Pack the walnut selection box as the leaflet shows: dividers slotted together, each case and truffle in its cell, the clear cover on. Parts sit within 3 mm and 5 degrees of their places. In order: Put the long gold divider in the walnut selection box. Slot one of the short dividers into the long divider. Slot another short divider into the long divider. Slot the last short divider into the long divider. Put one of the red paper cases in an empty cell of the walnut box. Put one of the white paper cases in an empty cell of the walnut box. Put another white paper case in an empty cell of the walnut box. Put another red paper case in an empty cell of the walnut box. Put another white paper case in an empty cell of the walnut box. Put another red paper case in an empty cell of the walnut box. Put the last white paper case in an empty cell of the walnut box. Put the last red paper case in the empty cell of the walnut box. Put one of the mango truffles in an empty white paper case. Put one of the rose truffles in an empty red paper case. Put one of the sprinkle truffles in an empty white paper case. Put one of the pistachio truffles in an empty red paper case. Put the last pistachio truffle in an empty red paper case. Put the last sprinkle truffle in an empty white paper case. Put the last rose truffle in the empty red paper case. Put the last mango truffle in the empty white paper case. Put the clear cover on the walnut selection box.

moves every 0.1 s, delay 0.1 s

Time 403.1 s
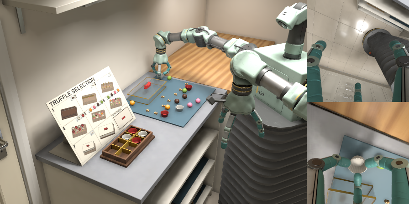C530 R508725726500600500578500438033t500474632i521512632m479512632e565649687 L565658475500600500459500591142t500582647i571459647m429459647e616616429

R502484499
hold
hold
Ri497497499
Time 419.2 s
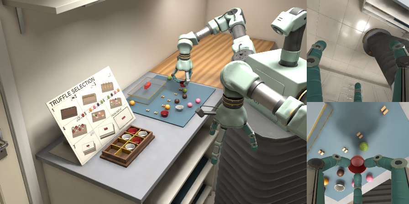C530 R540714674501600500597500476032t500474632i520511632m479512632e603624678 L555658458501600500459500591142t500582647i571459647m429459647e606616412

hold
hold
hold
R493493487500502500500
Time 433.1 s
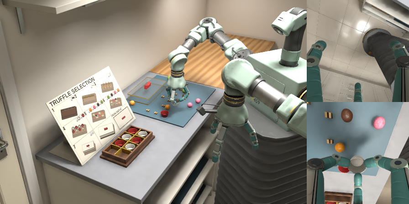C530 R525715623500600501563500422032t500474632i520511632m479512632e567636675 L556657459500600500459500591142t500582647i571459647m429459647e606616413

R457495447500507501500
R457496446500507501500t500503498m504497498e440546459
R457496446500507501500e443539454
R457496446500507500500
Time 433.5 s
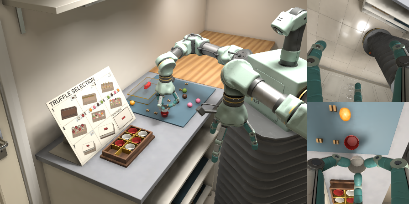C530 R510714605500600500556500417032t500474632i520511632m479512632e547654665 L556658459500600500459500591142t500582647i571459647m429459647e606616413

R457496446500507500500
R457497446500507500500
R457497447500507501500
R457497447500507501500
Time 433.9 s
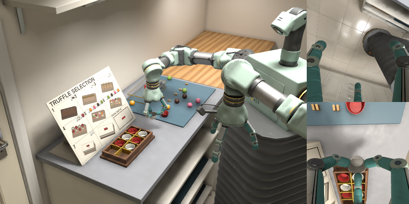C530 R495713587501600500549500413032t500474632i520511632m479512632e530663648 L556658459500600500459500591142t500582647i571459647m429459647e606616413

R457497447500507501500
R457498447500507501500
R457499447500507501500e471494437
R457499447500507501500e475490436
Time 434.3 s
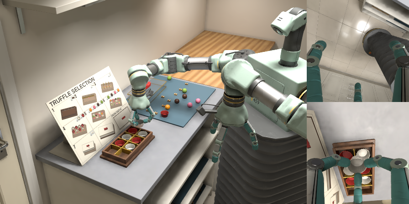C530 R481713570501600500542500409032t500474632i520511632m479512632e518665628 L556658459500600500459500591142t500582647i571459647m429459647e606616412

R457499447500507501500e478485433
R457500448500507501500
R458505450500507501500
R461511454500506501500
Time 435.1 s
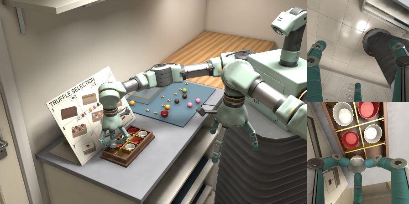C530 R455719539501600501529500404032t500474632i520511632m479512632e508660586 L556658458500600500459500591142t500582647i571459647m429459647e606616412

R501515501
R501507501
hold
hold
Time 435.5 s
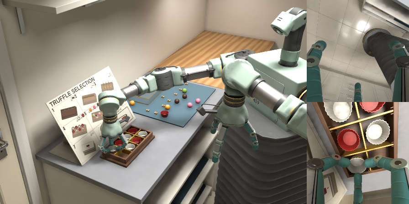C530 R455725539501600501528500404032t500474632i520511632m479512632e509663584 L556657459500600500459500591142t500582647i571459647m429459647e606616412

hold
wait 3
R502499502
hold
R502499502
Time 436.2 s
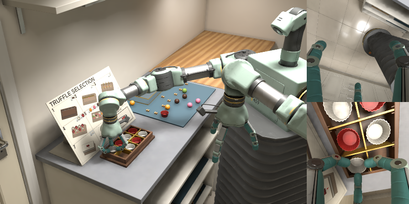C530 R454726539500600501528500404032t500474632i520511632m479512632e509663584 L556658459500600500459500591142t500582647i571459647m429459647e606616412

hold
hold
hold
R501498501i497499499m503498499
Rt500501500i499500500m501499500
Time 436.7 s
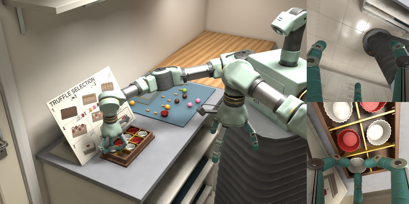C530 R455726539500600501528500404032t500474632i520511632m479512632e509663584 L556658459500600500459500591142t500582647i571459647m429459647e606616412

Rt500499500i501500500m499500500
Rt500497500i502501500m498501500
R502499501t500497500i503501500m497502500
Rt500499500i504502500
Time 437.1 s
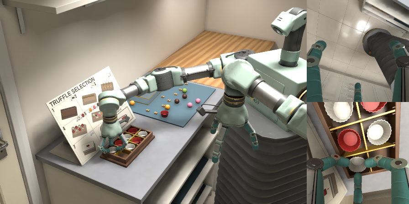C530 R454726539500600501528500404035t500472632i521512633m478513633e509663584 L556658459500600500459500591142t500582647i571459647m429459647e606616412

hold
hold
Rm499500500
hold
Rm499500500
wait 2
R503485503
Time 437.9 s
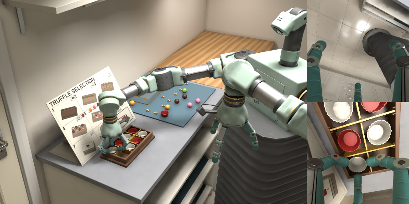C530 R454726539500600500528500404039t500472632i524514633m476514632e509663584 L556658459500600500459500591142t500582647i571459647m429459647e606616412

R506473507t500497500i503502500m496502500
R517468521500498501500m497502500
R529473537500496500500
R538482550500495500500
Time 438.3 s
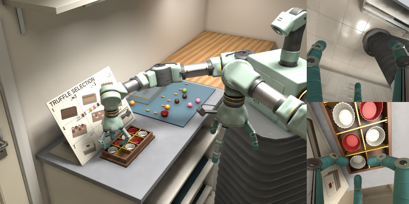C530 R457719543500600501529501404045t500469632i527515633m473515633e508660589 L556658458500600500459500591142t500582647i571459647m429459647e606616412

R542488556500495499500
R543493557500495499500
R543496556500495499500
R543497556500494499500
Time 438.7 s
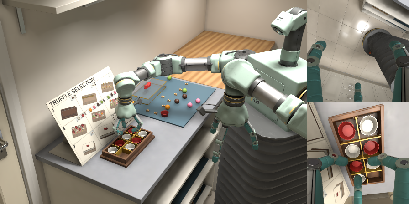C530 R470715560499600500535501406046t500469632i527516633m473516633e511659614 L556657459500600500459500591142t500582647i571459647m429459647e606616412

R544498556500495499500
R543497556500495499500
R544498556500495499500
R543498555500494500500
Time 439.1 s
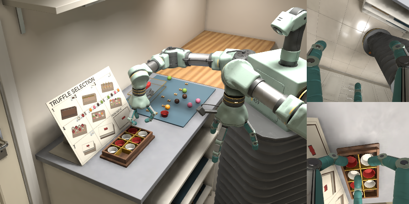C530 R484715579500600500540500409046t500469632i527516633m473516633e521659636 L556658459500600500459500591142t500582647i571459647m429459647e606616412

R543499555500494500500
R543500555500495500500
R543500555500495499500
R542501554500495499500
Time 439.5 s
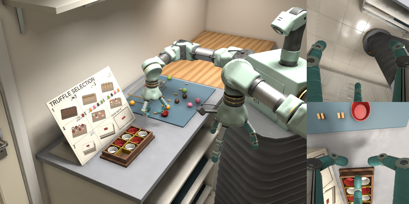C530 R497715598499600500546500411046t500469632i527516633m473516633e535656654 L556657459500600500459500591142t500582647i571459647m429459647e606616412

R540502551500495499500
R534506543500496500500
R527509534500497500500
R517508520
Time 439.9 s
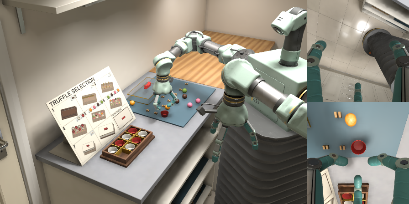C530 R510716614499600500551500414046t500469632i527516633m473516633e552649668 L556657459500600500459500591142t500582647i571459647m429459647e606616412

R509504510
hold
hold
hold
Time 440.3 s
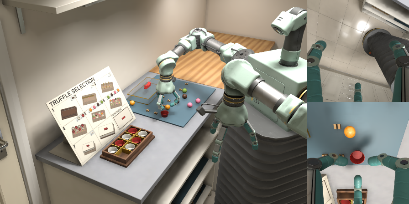C530 R512718618500600500552500414046t500469632i527516633m473516633e557646671 L556658459500600500459500591142t500582647i571459647m429459647e606616412

hold
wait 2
R501499498
hold
hold
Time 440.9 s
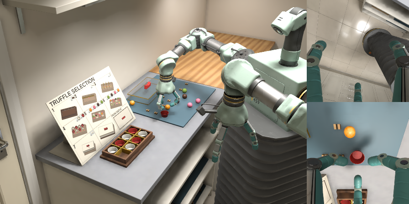C530 R513718618500600500552500414046t500469632i527516633m473516633e557646671 L556657459500600500459500591142t500582647i571459647m429459647e606616412

R501498499
R501498499
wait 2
R501510500501495500500
R501521500501491500500
R501528500500491500500
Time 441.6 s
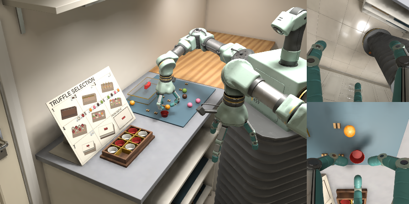C530 R512719617500600500553500415046t500469632i527516633m473516633e557647671 L556657459500600500459500591142t500582647i571459647m429459647e606616412

R501525500
R501516500
R502508499500499500500
hold
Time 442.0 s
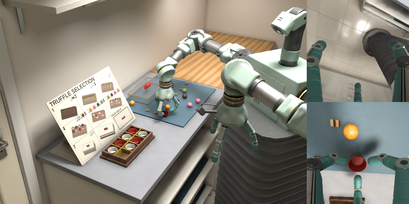C530 R512728617500600500559500419046t500469632i527516633m473516633e555649670 L556658459500600500459500591142t500582647i571459647m429459647e606616412

R502499499t500503500i496498500m504498500
hold
Ri496498500m504497500
Rt500506500i496497500m504497500
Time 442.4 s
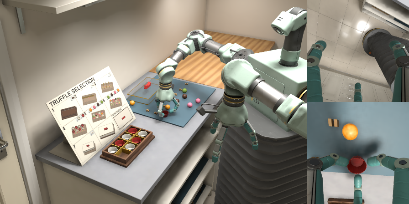C530 R512728617500600500559500420041t500471632i525514633m475514633e555649670 L556657459500600500459500591142t500582647i571459647m429459647e606616412

Ri496497500m504497500
Ri496497500m504498500
Rt500499500i498499499m501499499
Rt500501498i496498497m504498497
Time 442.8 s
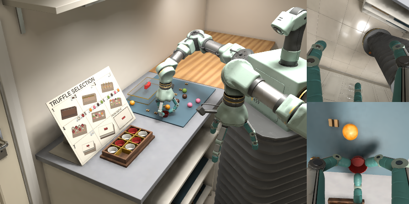C530 R512728617500600500559500420033t500475633i522512633m479512633e555649670 L556657459500600500459500591142t500582647i571459647m429459647e606616412

Rt500502498i496498497
R501499500
hold
hold
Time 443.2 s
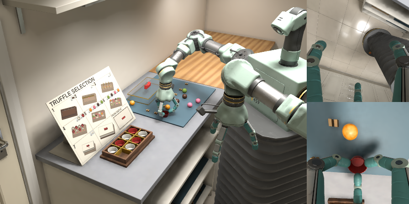C530 R512728617500600500559500420033t500475632i521511632m479512632e555649670 L556658459500600500459500591142t500582647i571459647m429459647e606616412

R501492500
R501484500
R501473499
R502468499
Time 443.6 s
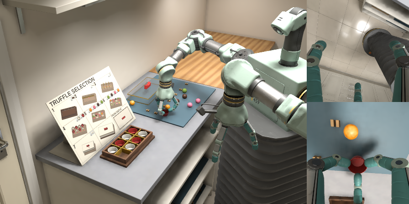C530 R512726618500600500559500420033t500475632i521511632m479512632e555648670 L556658459500600500459500591142t500582647i571459647m429459647e606616412

R502474499
hold
R501494500
hold
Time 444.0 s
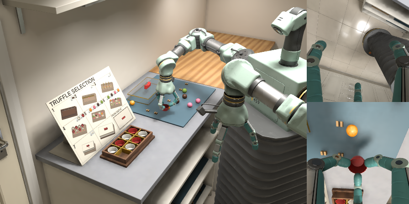C530 R513718617500600500559500420033t500475632i521511632m479512632e557647671 L556657459500600500459500591142t500582647i571459647m429459647e606616412

hold
Rm503497499
R498495494
R493490484500502500500
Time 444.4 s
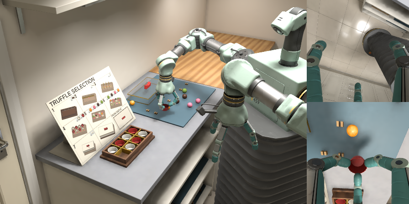C530 R512718617500600500559500420033t500475632i521511632m479512632e556647671 L556658459500600500459500591142t500582647i571459647m429459647e606616412

R485487470500504500500
R477487456500506501500
R472490446500506500500
R469492441501506500500
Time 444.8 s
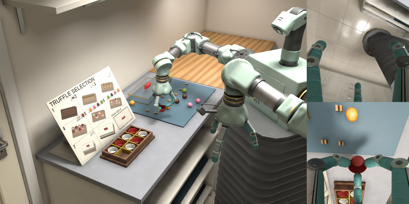C530 R507715608500600500556500417033t500474632i521511632m479512632e549651667 L556657459500600500459500591142t500582647i571459647m429459647e606616412

R469494439501507500500e446518450
R469495439500507501500e450514447
R469495439500507501500
R469496440500507501500
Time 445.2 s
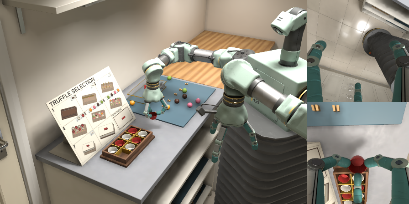C530 R496714588500600500549500413033t500474632i521511632m479512633e532657651 L556658459500600500459500591142t500582647i571459647m429459647e606616413

R469496439500507500500
R469497440500507500500
R469497439500507500500
R469498440500507501500
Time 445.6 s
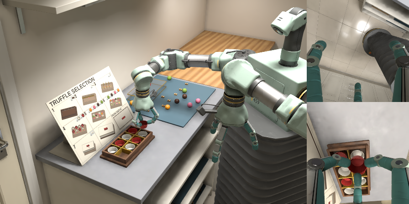C530 R485713568501600501542500409033t500474632i521511632m479512633e519660632 L556658459500600500459500591142t500582647i571459647m429459647e606616413

R469499440500506501500
R469500440500506501500i496499499m503496497
R470503441500507501500
R471508444500507501500
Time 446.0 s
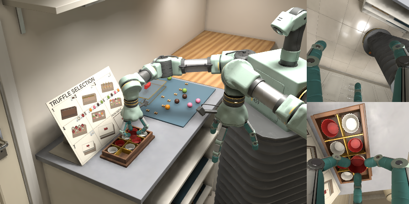C530 R474713547501600501535500406033t500474632i521511632m479511632e511660611 L556658459500600500459500591142t500582647i571459647m429459647e606616412

R477516455500506501500
R485524471
R493528486499502501500
R498527496
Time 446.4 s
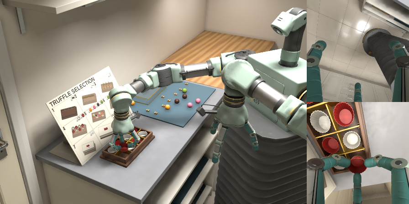C530 R467719533501600501529501404033t500474632i521511632m479511632e508661591 L556658458500600500459500591142t500582647i571459647m429459647e606616412

R500520500
hold
hold
hold
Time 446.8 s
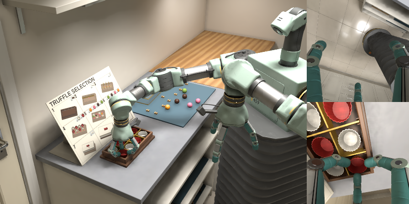C530 R466726533500600500529500404033t500474632i521511632m479511632e509666589 L556657459500600500459500591142t500582647i571459647m429459647e606616412

hold
R501499501
R501500502i498499499m503498499
Rt500501500i499500500m501499500
Rt500499500i501500500m499500500
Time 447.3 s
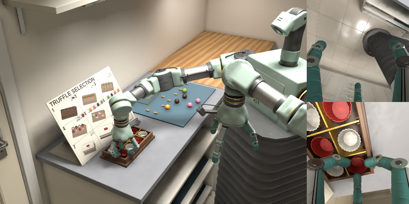C530 R466726533500600500529500404033t500474632i521511632m479511632e509666589 L556658459500600500459500591142t500582647i571459647m429459647e606616412

Rt500497500i502501500m498501500 L501499501
Rm497501500
Ri502501500
Rm499501500
Ri501501500m499501500
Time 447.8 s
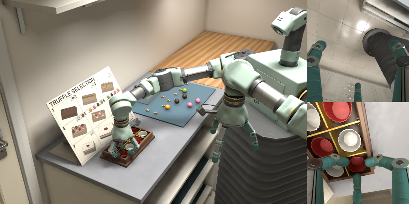C530 R466726533500600500529500404038t500471632i523512632m476512632e509667589 L556658459500600500459500591142t500582647i571459647m429459647e606616412

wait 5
R501499501
hold
hold
R503486504
R506473510500499500500t500501500m501501500
R513468526500498500500t500504499i497499499m504499499
R522474544500497500500t500505499i495498498m505498498
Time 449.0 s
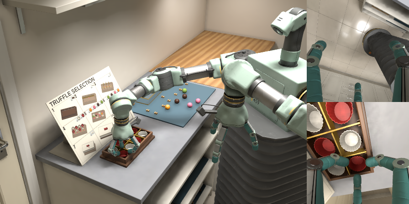C530 R467723534500600500529500404039t500471632i523513632m476513632e509665591 L556658459500600500459500591142t500582647i571459647m429459647e606616412

R529484558500496500500t500501500i499499500m501500500
R533490563500495500500t500499501i502501501m498501501
R534494565500495499500
R534496564500495499500
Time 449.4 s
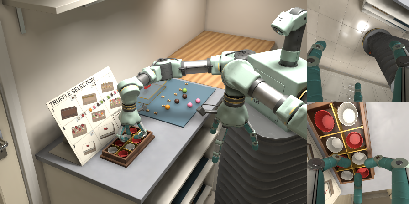C530 R474716550499600500533500406034t500474632i521512632m478512632e511662610 L556658459500600500459500591142t500582647i571459647m429459647e606616412

R533497564500496499500
R533498564500496500500
R533499564501496500500
R534499564501495499500
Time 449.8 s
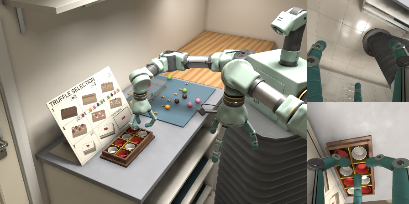C530 R485716571499600500538500407036t500474633i523513632m477513632e519661633 L556658459500600500459500591142t500582647i571459647m429459647e606616412

R533499564501495499500
R534499564500495499500
R533499564500495500500
R533499564500496500500
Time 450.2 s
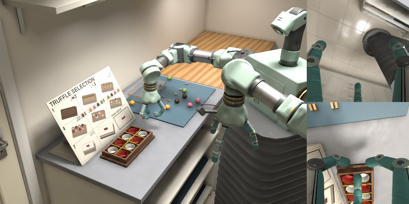C530 R496716592500600500543500410036t500474633i523513632m477513632e533658652 L556658459500600500459500591142t500582647i571459647m429459647e606616412

R533500564500496500500
R533500563500496500500
R533501562500495500500
R532503559
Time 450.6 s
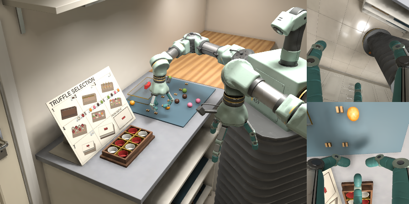C530 R506716614500600500547500412036t500474633i523513632m477513632e551650668 L556658459500600500459500591142t500582647i571459647m429459647e606616412

R527507551500496500500
R521510540500497500500
R514508524
R507504512
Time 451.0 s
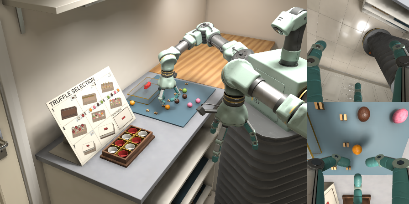C530 R515719632500600500551500414036t500474633i523513632m477513632e567640675 L556657459500600500459500591142t500582647i571459647m429459647e606616412

hold
R501499501501500500500
hold
hold
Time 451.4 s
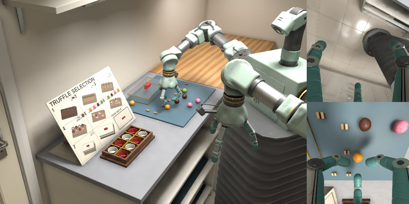C530 R516720635500600500552500415036t500474633i523513632m477513632e569638676 L556658459500600500459500591142t500582647i571459647m429459647e606616412

hold
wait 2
R502499498
hold
hold
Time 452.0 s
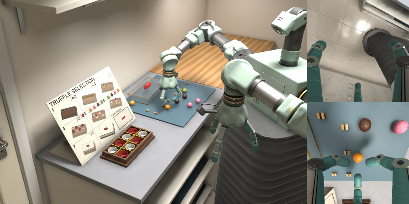C530 R516720635500600500552500415036t500474633i523513632m477513632e569638676 L556658459500600500459500591142t500582647i571459647m429459647e606616412

R501498499
R501498499
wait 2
R501504500500494500500
R502510500500488500500
R502518500500486500500
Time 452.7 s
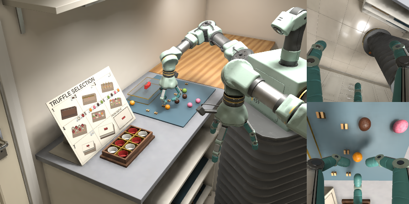C530 R516720634500600500553500415036t500474633i523513632m477513632e569638676 L556658459500600500459500591142t500582647i571459647m429459647e606616413

R502521500500487500500
R501520499
R502517500500495500500
R502511500
